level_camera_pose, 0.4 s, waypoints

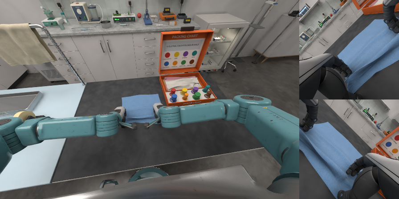R 42 507 271, 0 100 0, -15 0 99, 48, tips 15 20 124, 21 80 125, 4 87 125. L -142 506 249, -1 100 1, 14 1 -99, 57, tips 15 -13 124, 21 -83 125, 4 -86 125. Base. Head -8 52. Camera 521, 0 79 62, 100 0 0
R511627318500600500485500599048t500500500i500500500m500500500 L465627312499600501514501401057t500500500i500500500m500500500 B500500500 E500500

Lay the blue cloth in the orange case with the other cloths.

R511627316501600500485500599048i500500501m500496500 L465628310499600500514501401058t500504500i500499500m500505500
